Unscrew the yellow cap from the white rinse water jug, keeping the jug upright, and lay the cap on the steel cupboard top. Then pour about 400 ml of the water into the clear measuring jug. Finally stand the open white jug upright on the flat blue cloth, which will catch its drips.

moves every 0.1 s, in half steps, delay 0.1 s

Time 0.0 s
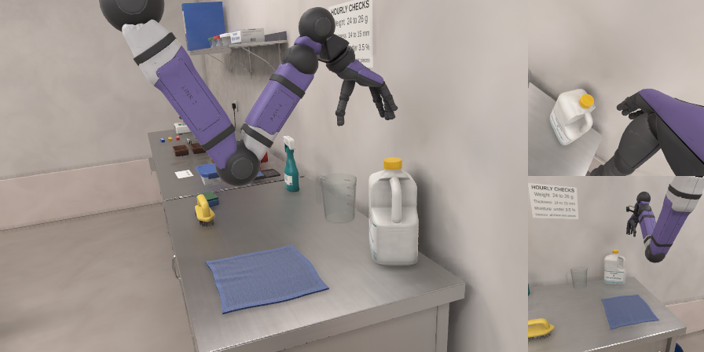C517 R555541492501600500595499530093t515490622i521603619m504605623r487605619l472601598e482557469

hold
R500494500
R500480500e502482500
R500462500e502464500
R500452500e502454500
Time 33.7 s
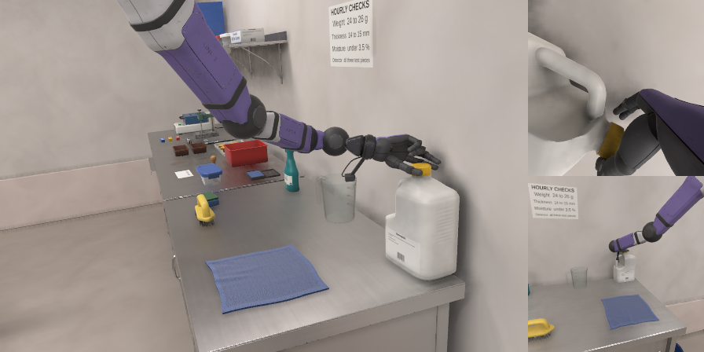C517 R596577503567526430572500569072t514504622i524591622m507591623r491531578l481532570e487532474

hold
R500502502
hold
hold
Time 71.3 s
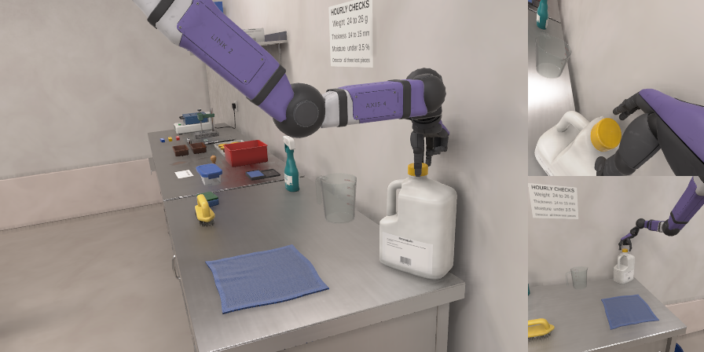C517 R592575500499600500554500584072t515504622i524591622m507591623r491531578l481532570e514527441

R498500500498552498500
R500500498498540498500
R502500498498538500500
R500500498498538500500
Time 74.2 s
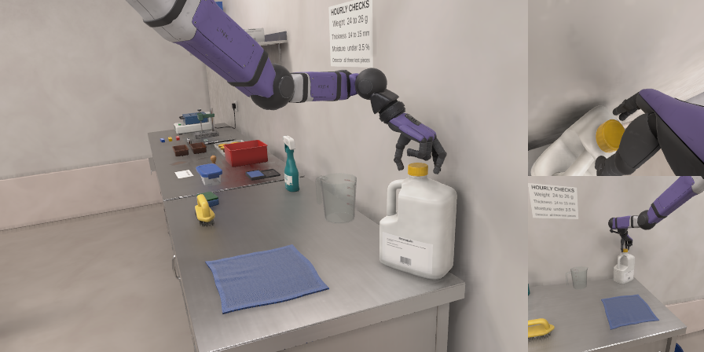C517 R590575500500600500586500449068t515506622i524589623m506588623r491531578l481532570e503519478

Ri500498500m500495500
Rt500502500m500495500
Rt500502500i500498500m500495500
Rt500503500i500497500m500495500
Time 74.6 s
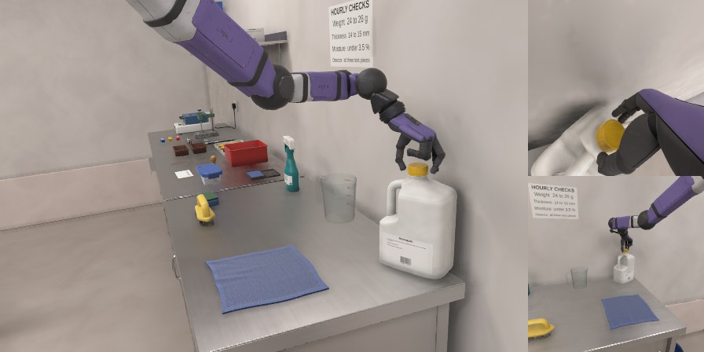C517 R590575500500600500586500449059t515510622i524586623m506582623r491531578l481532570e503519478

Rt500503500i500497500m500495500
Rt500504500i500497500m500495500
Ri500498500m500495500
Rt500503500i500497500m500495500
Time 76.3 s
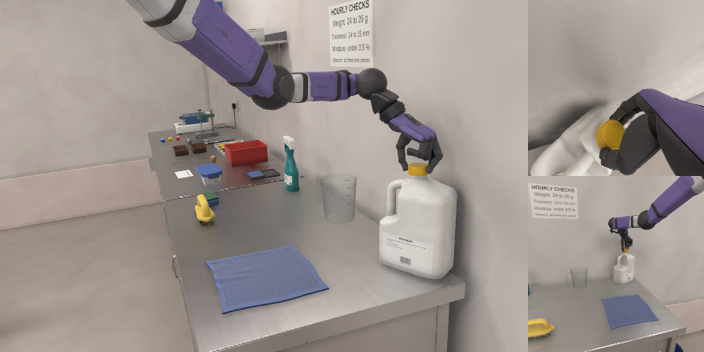C517 R591575500500600500586500449041t515517622i524572623m506572623r491530575l483531566e503519478

Rt501515497i499490498m500492498r500499496l502500496
Rr500499496l501499496
Rt501518496i499490498m500491497r500499496l501499496
Rt501520496i499488498m499490497r500499496l500499496
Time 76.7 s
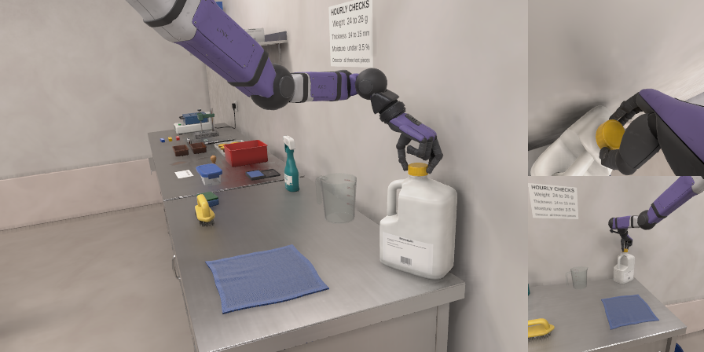C517 R591575500500600500586500449041t515516622i524571623m507573623r492529572l484531562e503519478

Rt502522495i498487498m499488497r500499496
R498500500500496500500r500499496l500500498
R498500502500482502500t502521495m500488496r500500496l500501498
R498502502500468502500
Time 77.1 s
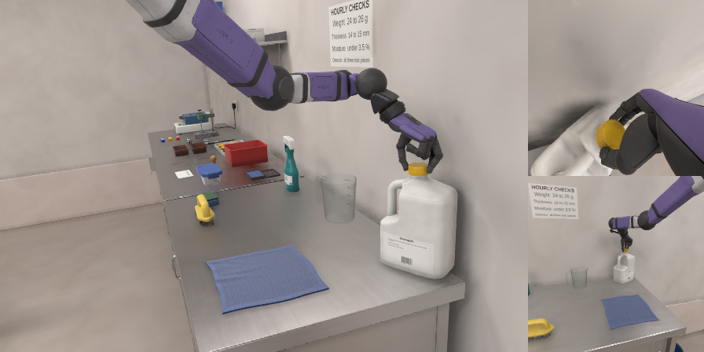C517 R591575500501600500587499451040t515517622i524572623m506573623r492528567l483530558e502519478

R498502502500456500500
R498502500502446500500t500521494i499486497r500500497
R500502500502438500500
R500500500502434500500
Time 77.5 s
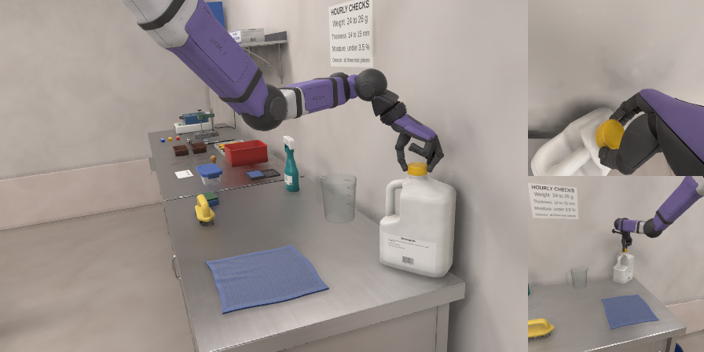C517 R591575501500600500599500488040t516516622i524571623m506572623r492528565l483531556e496531467

R498500500500436500500
R496500498500448500500
R498500498502460500500
R498500500502464500500
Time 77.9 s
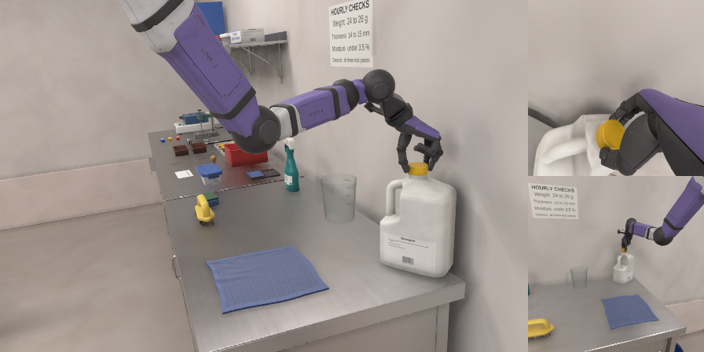C517 R590575501500600499597500522040t515516622i524571623m506572623r492528564l483531556e493537458

R498500500502464500500
R498500500502464500500
R496500498502464502500
R496500500502464502500
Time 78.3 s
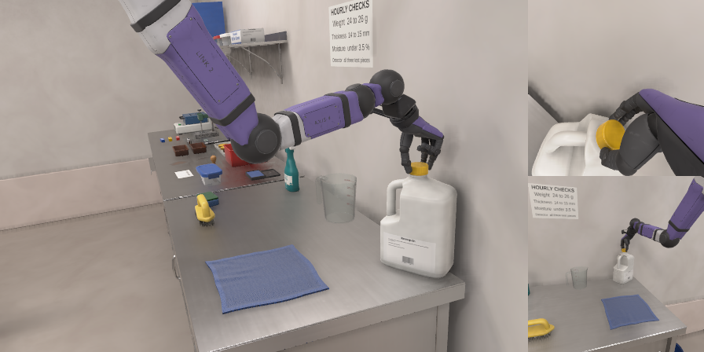C517 R590575501500600499587500549040t514517622i525571623m506572623r492528564l483531556e494540448

R498500500502464500500
R496502500502464500500
R496500500502460502500
R498500500502446502500
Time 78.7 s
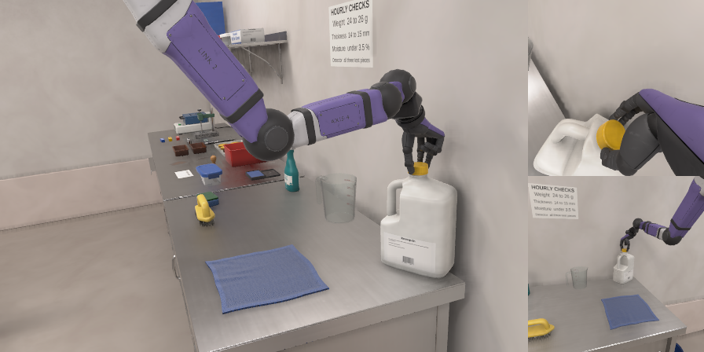C517 R590575501501600499571500570040t514517622i525571623m506572623r492528564l483531556e502536444

R498500500502430502500
R496498498502442502500
R496496498502470502500
R496496500500492502500
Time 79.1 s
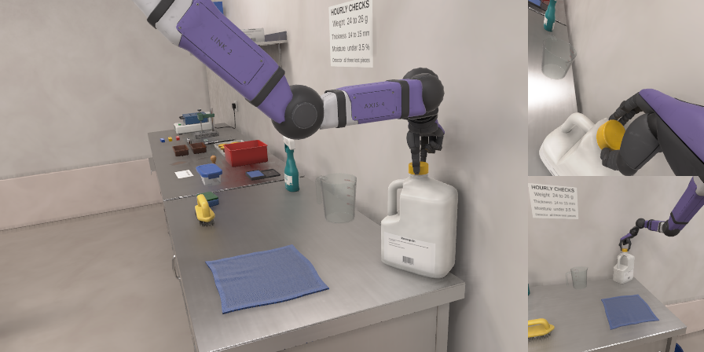C517 R589575500500600500542500591039t514517622i524570623m506573623r492528564l483531556e515527441

R500490500
R500490500t504521495i498490498r500501498
hold
hold
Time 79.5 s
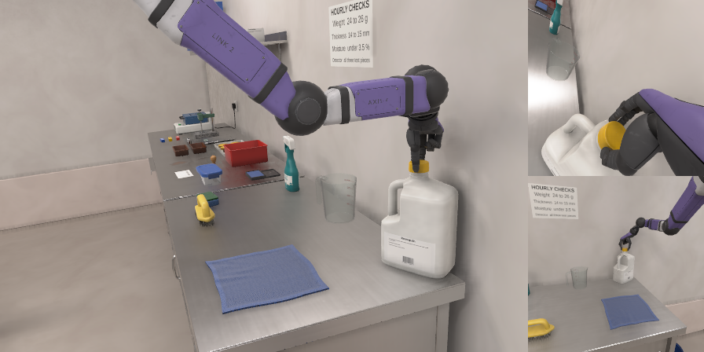C517 R589573500500600500541500591039t514517622i524570623m506573623r492529564l483531556e515526441

R500498500
R500494500500502500500
R500488500500506500500
R500478500500510500500
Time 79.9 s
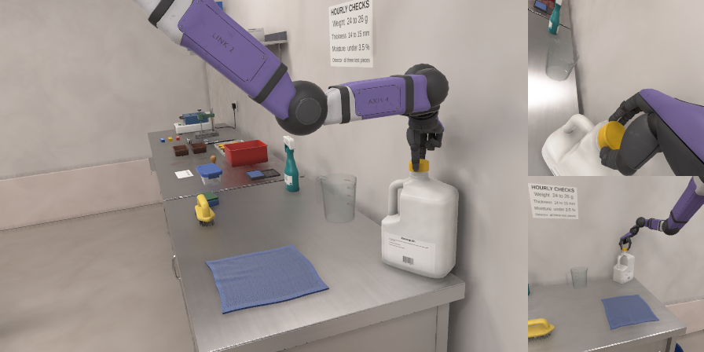C517 R589572500500600500542500591039t515517622i524570623m506573623r492529564l483531556e515526441

R496472498500516500500
R483474485500524500500
R464484467500532500500
R451496452500536500500
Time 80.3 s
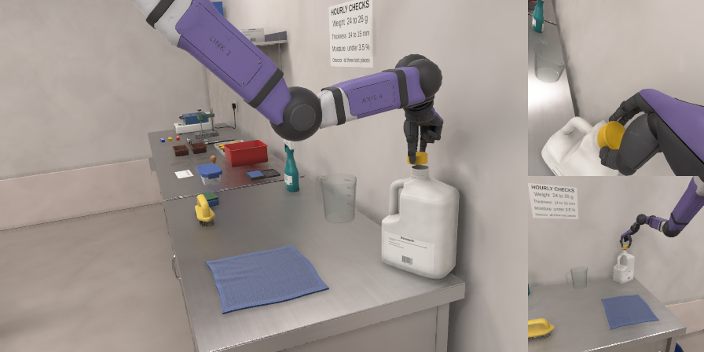C517 R586567497500600500557500582039t516517622i524570623m506572623r492529564l483531556e510531440

R446502448500538502500
R444510448500538502500
R445516450500538500500
R441536454498532500500
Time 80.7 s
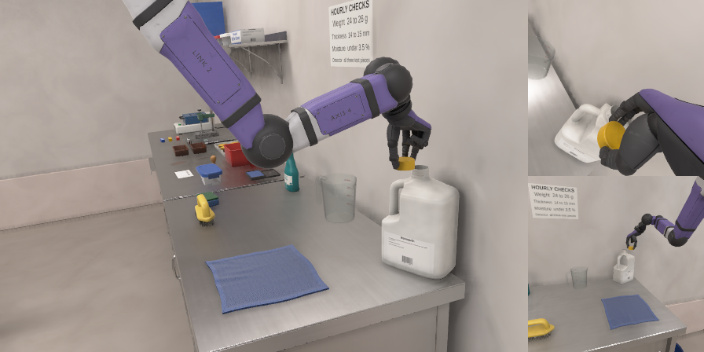C517 R574569487500600501577499564039t516517622i524570623m506572623r492529564l483531556e495542436

R441554462498526500500t501521495i498489498
R444566472500516502500
R453568481500510500500
R463570483500508498500
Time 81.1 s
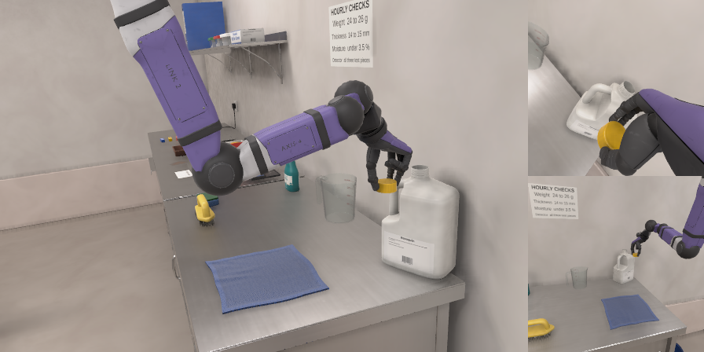C517 R564581481500600501585500552039t515517622i524570623m506572623r492529564l483531556e472551432

R457586485498510500500
R461598483498510498500
R467608488498506498500
R477614490498504498500
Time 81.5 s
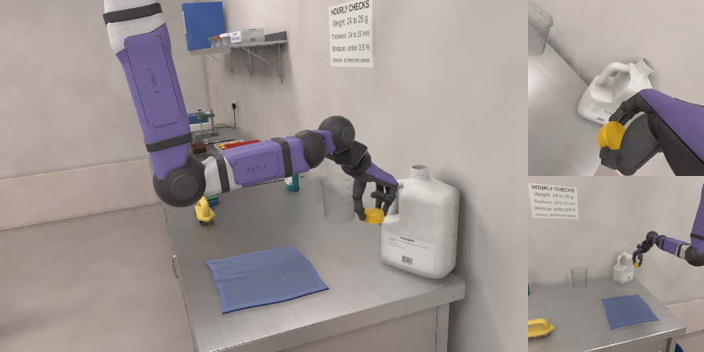C517 R556597478500600501588500547039t515517622i524570623m506572623r492529564l483531556e459553430

R488614497
R490614497498504500500
R492610497
R494600500500502498500
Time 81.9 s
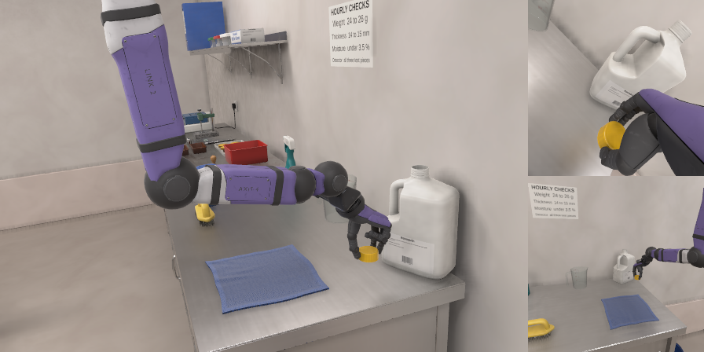C517 R553624477499600499589501545039t515517622i524570623m506572623r492529564l483531556e456553430

R496574500500502498500
R496548502
R498522500
hold
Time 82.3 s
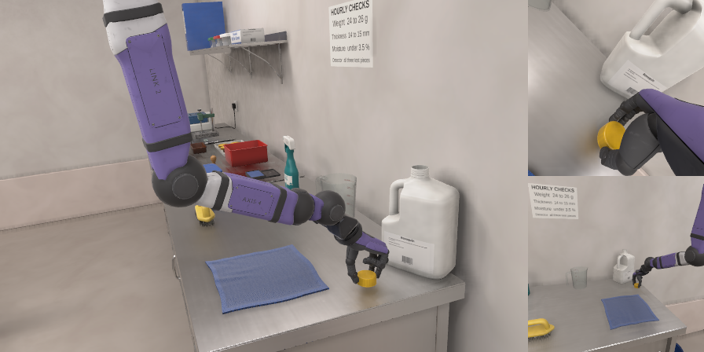C517 R552635477500600500590500544039t515517622i524570623m506572623r492529564l483531556e458553431

R502500500
hold
hold
hold
R500504500t500521496
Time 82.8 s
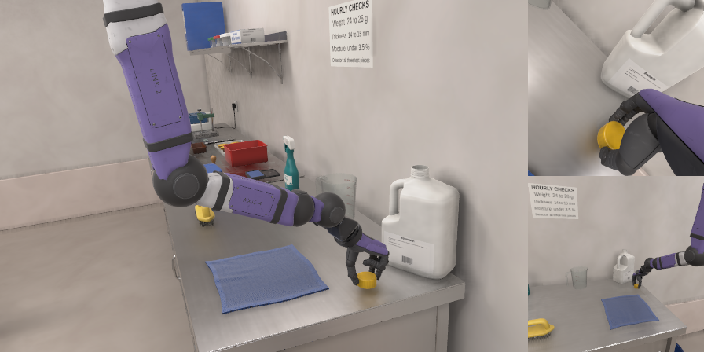C517 R552635477500600500590500544039t515517622i524570623m506572623r492529564l483531556e459553431

R500508500
R500510500
R500508500
R500508500
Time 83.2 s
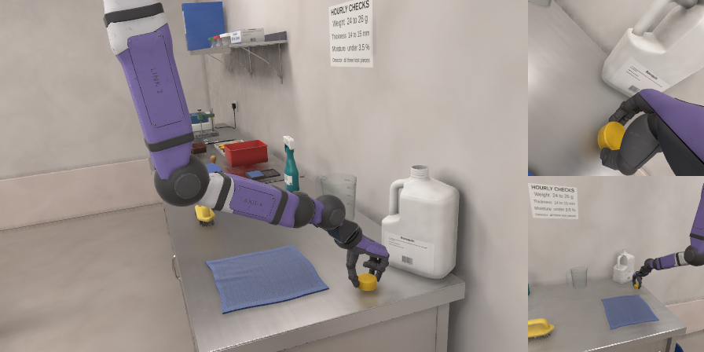C517 R552637477500600500590500544039t513517622i524569623m506572623r492529564l483531556e459553431

R500510500t503522495
R500510500
R498510500
R500500500
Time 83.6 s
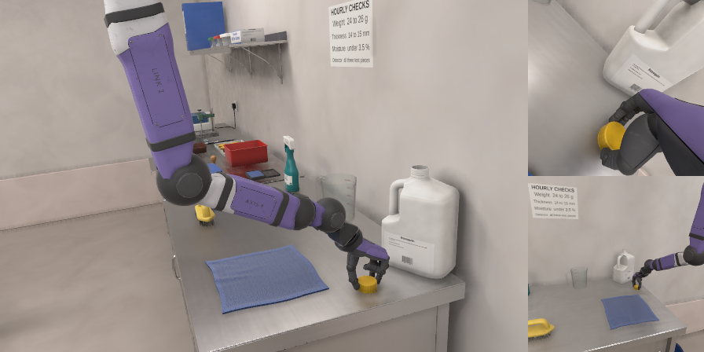C517 R553638477500600500590500544039t513516622i524569623m506572622r492529564l483531556e460552431

R498498500
hold
hold
hold
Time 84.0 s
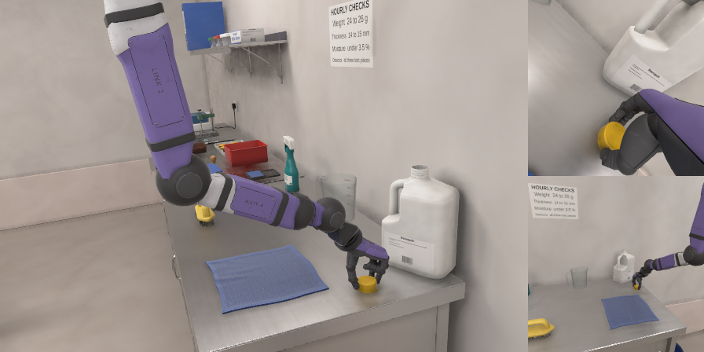C517 R553638477500600500590500544039t514516622i524569623m506572622r492529564l483531556e460552431

hold
Rt502517497i499493499m500492498r500500499
Rt501506499i500498499m500497499
Rt500499500i500501500m500501500r499500500
Rt500498500i500502500m500502500r499500500
Rt500497500i500503500m500503500r500500499
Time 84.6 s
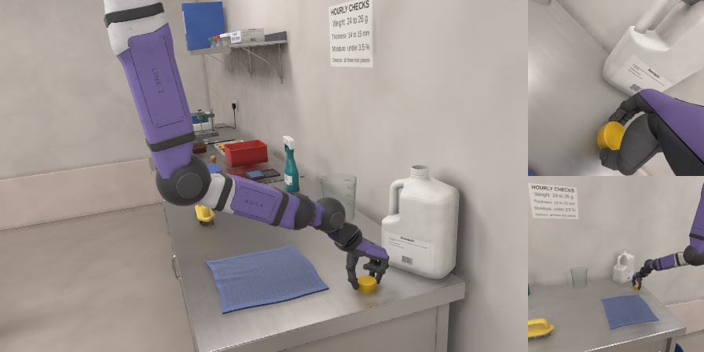C517 R552638477500600500590500544042t514515622i524571623m506574623r492529564l483531556e460552431

Rt500496500i500504500m500504500r500500499
Rt500490500i500515500m500512500r500501504l500500506
Rt501494500r500501506l500499508
Rt501498500l500500506
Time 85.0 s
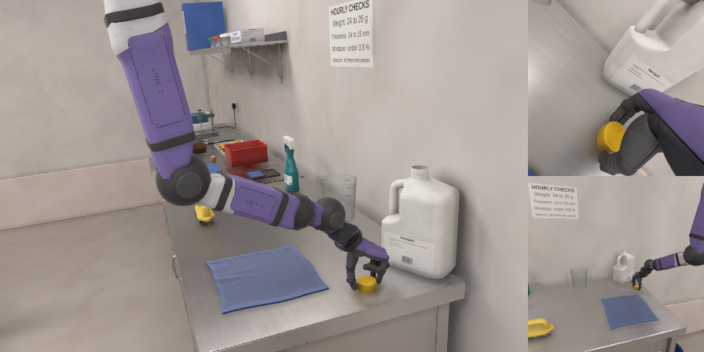C517 R552638477500600500590500544053t514510622i524577623m506579623r492529565l483531557e460552431

Rr500500506l500501508
Rr499500505l500502507
Rr499500505
Rr499501503
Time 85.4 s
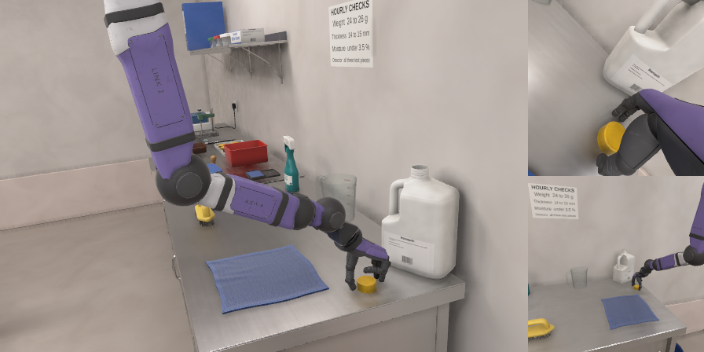C517 R552638477500600500590500544064t515508622i524587623m506587623r492530574l482531567e460552431

Rr500501502l500501502
Rr500501501
hold
R500494500
R500484500
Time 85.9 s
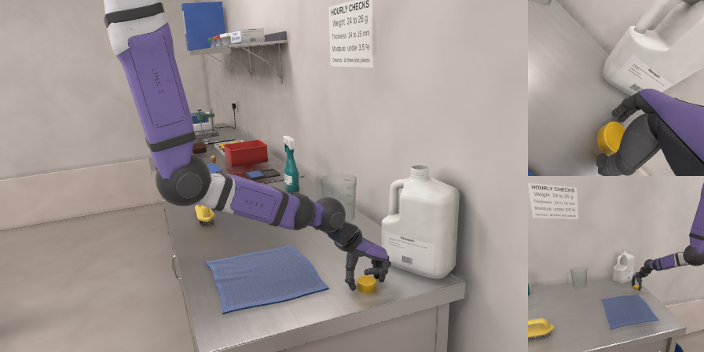C517 R552638477500600500590500544064t515508622i524587623m506587623r491531578l482533570e460552431

R500470500
R500460500502500500500
R504456498504504498500
R508456497508508495500t500497500i499503500m500503500
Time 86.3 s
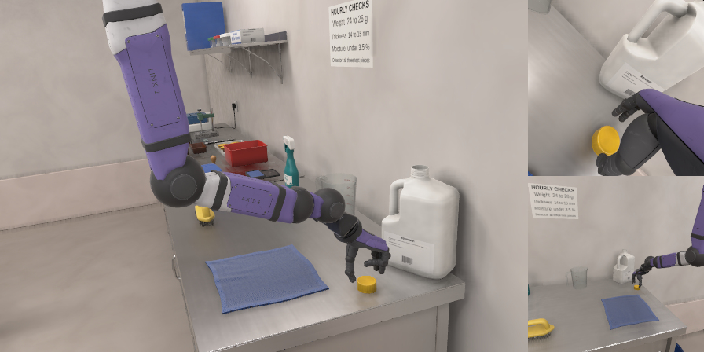C517 R553630477501600501590499544064t515508622i524587623m506587623r491531578l482533570e457553430

R512460497517514489500
R516464497525518486500t500497500i500503500m500504500
R516466495529520486500t500496500i500504499m500504500
R519466493529520486500m500504500
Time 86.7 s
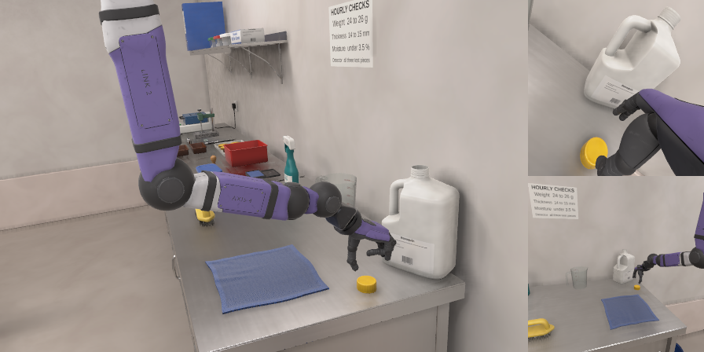C517 R556622477510598516594485531072t515504622i524591623m506591623r491531578l482533570e452553428

R519464493529520484500t500495500i500505499m500505500
R517464493531518484500i500503499
R515464493531518486500t500494500i500505499m500506500
R513466491531518488500t500496500i500503499m500503500
